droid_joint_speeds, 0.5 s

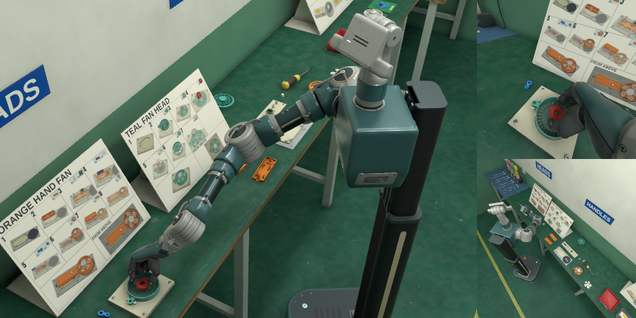R joints 63 -5 -86 56 22 -58 109, 658 209 32, 16 41 -90, 93 -37 0, 14, tips 15 28 124, 16 68 125, 7 46 62, -10 43 56, -22 41 51. Torso joints 716. Base. Camera 419 1184 1337, -2 -75 -66, -100 3 0

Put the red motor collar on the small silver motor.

[-0.05, -0.02, 0.01, -0.07, -0.05, 0.05, 0.00, 1.00, 0.000, 0.000, 0.000, 0.000, 0.000, 0.000, 0.000, 0.000, 0.000, 0.000, 0.000, 0.000, 0.000, 0.000, 0.000, 0.002, 0.000, 0.000, 0.000]
